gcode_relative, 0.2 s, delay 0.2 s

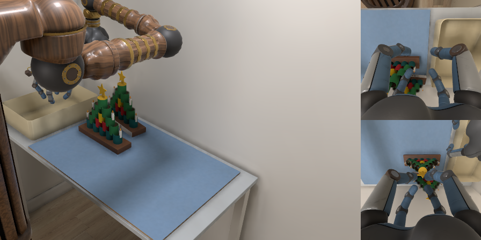R 539 199 416, 0 0 -100, 72 70 0, 34, tips 0 -27 178, 27 0 178, 0 27 179, -27 0 178. L 428 370 247, 0 0 -100, -70 71 0, 74, tips 0 47 179, 48 0 178, 0 -47 179, -48 0 179. Base. Camera -380 -985 1021, 69 52 -50, 63 -77 7

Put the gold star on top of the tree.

T1 G91 G1 X-42.2 Y-11.5 Z-13.2 A0.0 B0.0 C0.0 S46.2
T1 M100 (thumb) 0.0 -1.1 0.5
T1 M100 (index) 0.7 0.0 0.4
T1 M100 (middle) 0.0 0.6 0.4
T1 M100 (ring) -0.5 0.0 -0.3
T2 G91 G1 X0.0 Y0.0 Z0.0 A0.0 B0.0 C0.0 S74.7
